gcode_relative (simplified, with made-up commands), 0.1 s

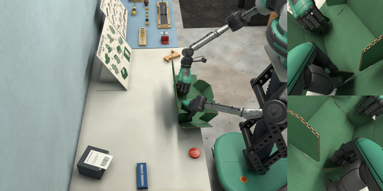R 471 -115 829, 19 0 -98, -2 100 0, 37, tips 15 20 124, 21 72 126, 4 73 125, -12 73 122, -28 72 109. L 467 110 852, 20 1 -98, -5 100 0, 0, tips 16 -37 124, 17 -50 125, 6 -45 62, -10 -43 56, -22 -42 51. Base. Camera 661 1236 2085, 2 -72 -69, -100 0 -4

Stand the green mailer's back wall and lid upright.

T1 G91 G1 X0.3 Y0.0 Z-0.5 A-0.1 B0.3 C0.0 S28.9
T1 M100 (thumb) 0.0 1.3 0.0
T1 M100 (index) 0.0 -2.0 0.0
T1 M100 (middle) 0.0 -1.6 0.0
T1 M100 (ring) 0.0 -1.6 0.0
T1 M100 (little) 0.0 -1.6 0.0
T2 G91 G1 X0.0 Y0.0 Z0.0 A0.0 B0.0 C0.0 S0.5
